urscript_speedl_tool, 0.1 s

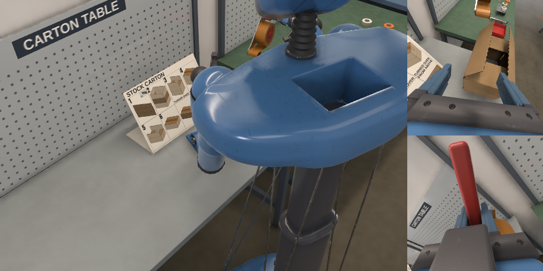R 264 917 1791, -84 0 54, 43 59 68, 26. L 67 1044 1460, 44 58 68, 84 0 -54, 94. Base. Camera 1348, -2 68 73, 100 2 0

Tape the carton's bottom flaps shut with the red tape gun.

speedl(in_tool([0.000, 0.000, 0.000, 0.00, 0.00, 0.00]), a=5) # right
rq_move(255) # right
speedl(in_tool([0.000, 0.000, 0.000, 0.00, 0.00, 0.00]), a=5) # left
rq_move(0) # left
set_base([0.047, -0.190, -0.39])
